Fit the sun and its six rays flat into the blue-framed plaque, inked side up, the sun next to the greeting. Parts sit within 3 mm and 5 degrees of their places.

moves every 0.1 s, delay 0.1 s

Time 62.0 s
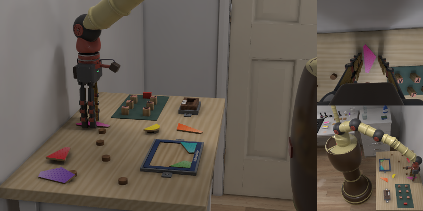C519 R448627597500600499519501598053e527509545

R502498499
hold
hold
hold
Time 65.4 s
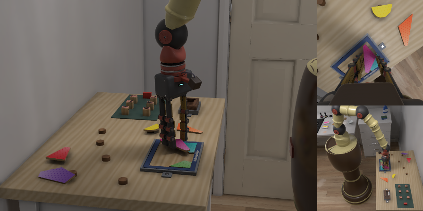C519 R511622548505600501575495566042e554463521

hold
R500499500
R500499501
hold
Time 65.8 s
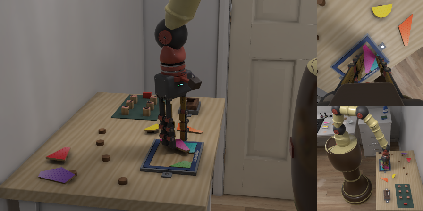C519 R510622548505600501575495566042e554463521

hold
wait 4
R501500500499501500500
R501501500
R500502500
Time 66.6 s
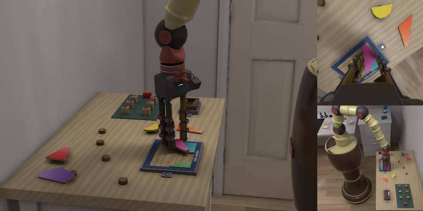C519 R510623548505600501575495566042e554463522

R500503500
R501503499
hold
R501499500
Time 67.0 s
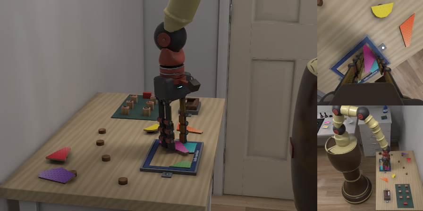C519 R510625548506600500575496566042e553465522

R501499501
R501499503
R500499504
R500499504
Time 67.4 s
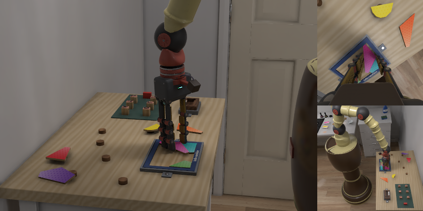C519 R510625549505600500575496566042e553465523

hold
R501499501
hold
hold
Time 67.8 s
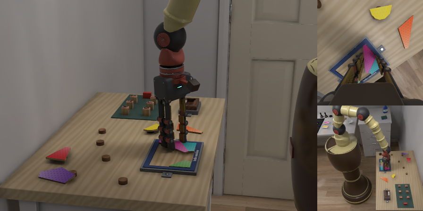C519 R510625550506600500575496566042e553465523

hold
R501498500500500501510
R501498500500500501507
hold
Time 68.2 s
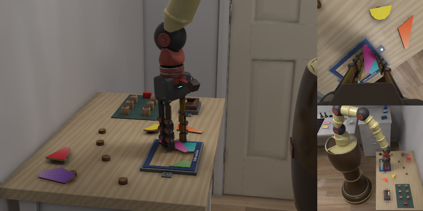C519 R510625550505600500575496566042e553465523

R500499499
hold
hold
hold
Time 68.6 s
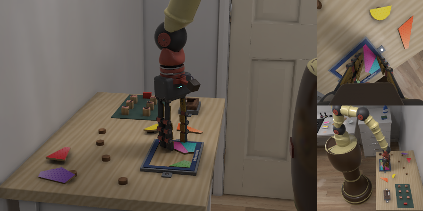C519 R510625550505600500575496566049e553465523

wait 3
R501495499
R501491499
R501485501
R503482504500499500500
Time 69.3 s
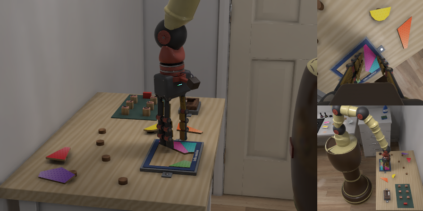C519 R510623550505600500575496566049e554464523

R506484514499495500500
R510490525499490500500
R515496541499484501500
R518498554499479502500
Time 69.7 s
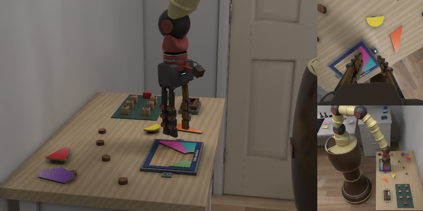C519 R513617558504600500568497573049e557460525

R519500556499479502500
R517502550500481502500
R513507535501486502500
R508511520501491501500
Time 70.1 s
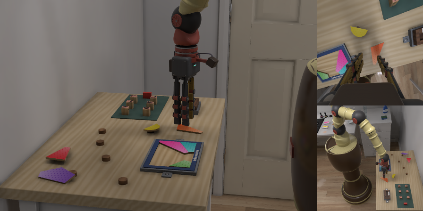C519 R519619581500600498544501590049e562463538

R504510507
R501505501
hold
R501499499
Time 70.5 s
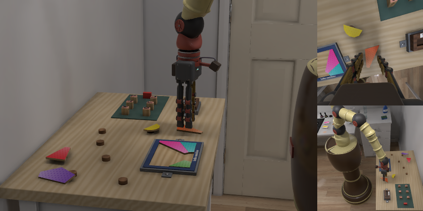C519 R521623584500600499539501592049e562467542

hold
hold
hold
hold
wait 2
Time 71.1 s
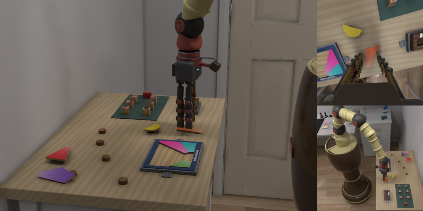C519 R521623584500600499539501592049e562467542

hold
R501498498
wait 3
R501500499
R501502499
R501505499500499500500
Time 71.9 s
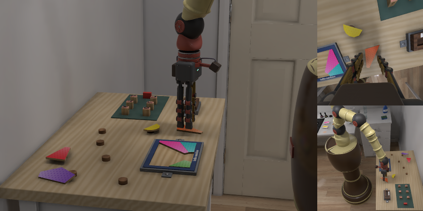C519 R521623584500600499539501592049e562467542

R501507499
R501507499
R501504499
hold
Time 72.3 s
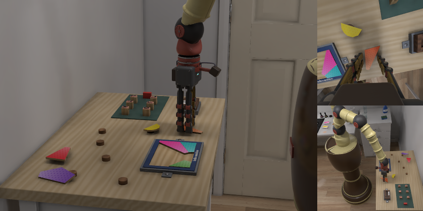C519 R521627584500600499538501592049e561469543

hold
R501498499501500500485
hold
hold
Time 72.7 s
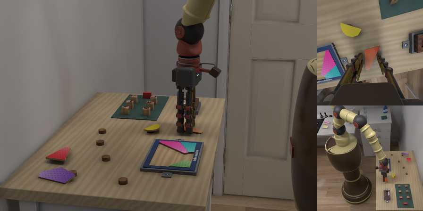C519 R521627584500600499538500592049e561470543

hold
hold
hold
hold
